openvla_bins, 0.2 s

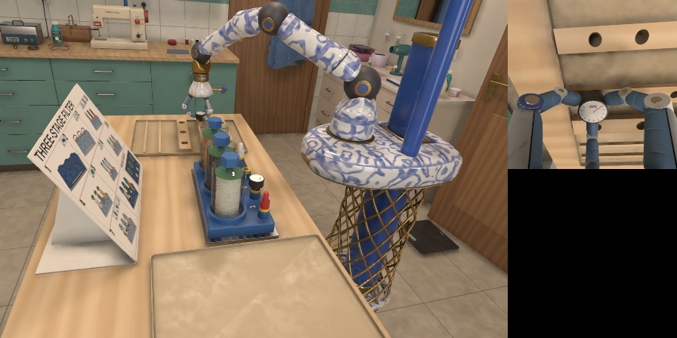R -214 -208 1374, -9 87 49, -34 44 -83, 37, tips 0 -26 133, 24 14 133, -23 13 133. Base. Camera 552, 9 -87 -49

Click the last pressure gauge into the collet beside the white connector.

128 128 128 128 128 128 35 128 135 124 119 122 122 136 123 122 128 128 128
